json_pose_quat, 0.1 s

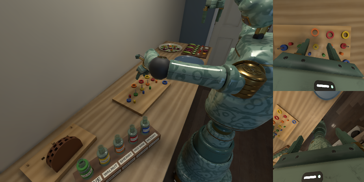R 310 -302 461, 0 0 -100, -56 -83 0, 110. L 602 111 135, 46 -11 -88, -24 -97 -1, 59. Base. Camera 131 814 653, 47 -64 -61, -82 -58 -2
{"right": {"position": [0.310, -0.302, 0.461], "rotation": [0.001, -0.956, 0.293, 0.000], "gripper": 0.110}, "left": {"position": [0.602, 0.111, 0.135], "rotation": [0.025, 0.963, -0.119, 0.241], "gripper": 0.059}, "base": [0.000, 0.000, 0.000]}

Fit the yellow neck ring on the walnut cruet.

{"left": {"position": [0.618, 0.047, 0.125], "rotation": [0.034, 0.956, -0.152, 0.249]}}
